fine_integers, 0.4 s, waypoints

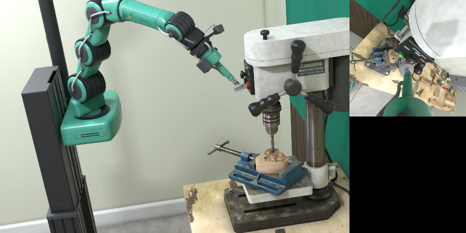R 575 -360 426, 62 -17 -77, 51 -66 55, 40. Camera 411 -1923 1094, -3 91 -42, 99 -2 -12
57516,-35977,42644,24266,9901,7512,4000

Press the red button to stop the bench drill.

52823,-35671,43776,24481,9801,6872,4000
